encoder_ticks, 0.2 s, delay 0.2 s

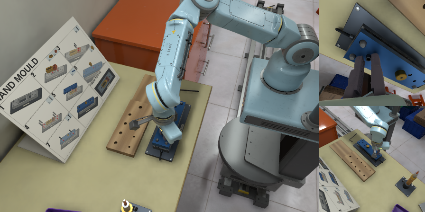R joints -12 64 67 92 140 -81 69, 427 423 806, 0 0 -100, 75 -66 0, 13. Torso joints 429. Camera 290 852 1520, 21 -58 -79, -95 -32 -1
1907,2781,2810,3098,3643,1126,2828,13,429

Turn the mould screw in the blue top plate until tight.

1932,2873,2930,3085,3594,992,2321,13,430
